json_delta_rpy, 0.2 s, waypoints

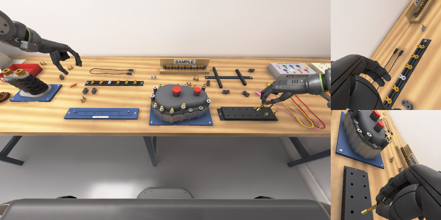R 442 -392 990, 7 10 -99, 58 81 12, 1, tips 12 32 104, 20 45 105, 6 46 105, -8 34 49, -18 34 44. L 543 361 1072, 0 -1 -100, -92 39 0, 46, tips 13 -10 104, 20 -69 105, 5 -68 105, -8 -34 55, -18 -33 50. Base. Head 0 53. Camera 127 0 1349, 60 0 -80, 0 -100 0

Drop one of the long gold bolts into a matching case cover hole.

{"right": {"position": {"x": 19.9, "y": 40.0, "z": 30.0}, "rotation": {"roll": 0.1, "pitch": 0.0, "yaw": 0.0}, "grip": 0.00, "thumb": {"thumb_x": 1.2, "thumb_y": 6.7, "thumb_z": -2.1}, "index": {"index_x": -1.0, "index_y": -4.6, "index_z": -1.7}, "middle": {"middle_x": -0.2, "middle_y": -3.4, "middle_z": -1.5}, "ring": {"ring_x": 0.0, "ring_y": 0.8, "ring_z": -0.7}, "little": {"little_x": 0.2, "little_y": 0.2, "little_z": -0.4}}, "left": {"position": {"x": 0.5, "y": -0.2, "z": -0.3}, "rotation": {"roll": 0.2, "pitch": -0.1, "yaw": -0.4}, "thumb": {"thumb_x": -0.4, "thumb_y": 0.2, "thumb_z": 0.0}, "index": {"index_x": 0.0, "index_y": -0.2, "index_z": 0.0}, "middle": {"middle_x": 0.0, "middle_y": -0.4, "middle_z": 0.1}, "ring": {"ring_x": 0.0, "ring_y": 0.1, "ring_z": 0.0}, "little": {"little_x": 0.4, "little_y": 0.0, "little_z": -0.9}}, "base": {"forward": -0.2, "left": 0.6, "turn_left": 0.0}}
